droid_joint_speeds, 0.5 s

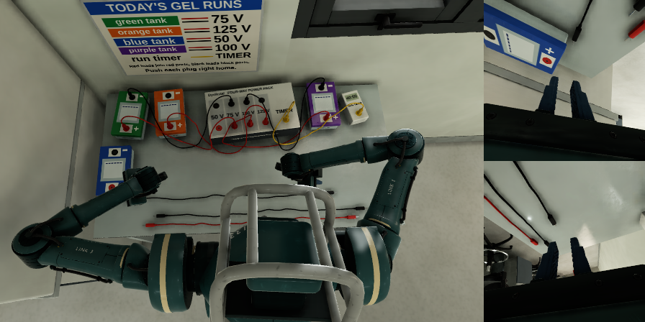R joints 91 32 -117 123 -103 102 10, 327 -220 134, 1 -57 -82, 99 -9 8, 21. L joints 90 82 -115 133 -129 102 -22, 293 439 154, 0 60 -80, -98 -17 -13, 21. Torso joints 457. Base. Camera 60 59 1193, 30 -1 -95, -3 -100 0

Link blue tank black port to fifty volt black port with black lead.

[-0.21, -0.03, -0.34, -0.08, -0.28, 0.01, -0.10, 0.81, -0.37, -0.43, -0.24, -0.32, -0.28, -0.08, 0.09, 0.81, 0.001, 0.000, 0.000, 0.000]
